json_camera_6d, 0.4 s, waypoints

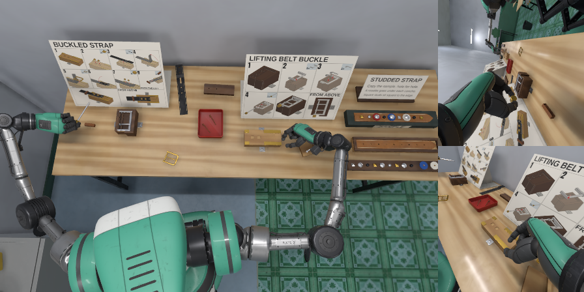R 272 -17 1106, -45 40 80, -45 -87 18, 5, tips 15 32 125, 16 62 126, 7 43 75, -10 40 66, -22 39 59. L -568 -91 1082, 35 -27 90, -92 -30 26, 3, tips 15 -34 123, 16 -60 124, 6 -45 62, -10 -43 56, -22 -42 51. Base. Camera 1149, 1 -28 -96
{"right": {"position": [0.272, -0.017, 1.106], "rotation": [-0.772, 0.282, -0.570, -0.453, -0.873, 0.183], "gripper": 0.005, "thumb": [0.015, 0.032, 0.125], "index": [0.016, 0.062, 0.126], "middle": [0.007, 0.043, 0.075], "ring": [-0.010, 0.040, 0.066], "little": [-0.022, 0.039, 0.059]}, "left": {"position": [-0.568, -0.091, 1.082], "rotation": [-0.201, 0.914, 0.353, -0.916, -0.303, 0.262], "gripper": 0.003, "thumb": [0.015, -0.034, 0.123], "index": [0.016, -0.060, 0.124], "middle": [0.006, -0.045, 0.062], "ring": [-0.010, -0.043, 0.056], "little": [-0.022, -0.042, 0.051]}, "base": [0.000, 0.000, 0.000]}

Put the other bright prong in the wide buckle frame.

{"right": {"position": [0.402, 0.003, 1.114], "rotation": [-0.737, 0.364, -0.570, -0.557, -0.805, 0.206], "gripper": 0.006, "thumb": [0.015, 0.032, 0.125], "index": [0.015, 0.062, 0.125], "middle": [0.006, 0.043, 0.074], "ring": [-0.010, 0.040, 0.065], "little": [-0.022, 0.039, 0.059]}, "left": {"position": [-0.568, -0.092, 1.082], "rotation": [-0.201, 0.914, 0.353, -0.916, -0.303, 0.263], "gripper": 0.000, "thumb": [0.016, -0.048, 0.119], "index": [0.018, -0.047, 0.119], "middle": [0.006, -0.045, 0.063], "ring": [-0.010, -0.043, 0.055], "little": [-0.021, -0.042, 0.051]}, "base": [0.000, 0.000, 0.000]}
